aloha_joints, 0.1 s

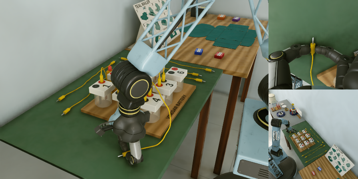R joints -28 19 14 121 -17 41 96, 490 324 5, 9 -7 -99, 75 -65 12, 10, tips 0 -18 157, 30 124 157, 0 15 160, -30 122 159. Torso joints 265. Base. Camera 215 894 598, 35 -80 -50, -92 -40 0
[-0.493, 0.337, 0.246, 2.112, -0.304, 0.707, 1.675, 0.06, 0.000, -0.018, 0.157, 0.030, 0.124, 0.157, 0.000, 0.015, 0.160, -0.030, 0.122, 0.159, 0.265, 0.000, 0.000, 0.000]

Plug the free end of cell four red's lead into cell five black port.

[-0.496, 0.339, 0.243, 2.113, -0.310, 0.706, 1.680, 0.03, 0.000, -0.018, 0.158, 0.030, 0.124, 0.157, 0.000, 0.011, 0.160, -0.030, 0.125, 0.156, 0.265, 0.000, 0.000, 0.000]
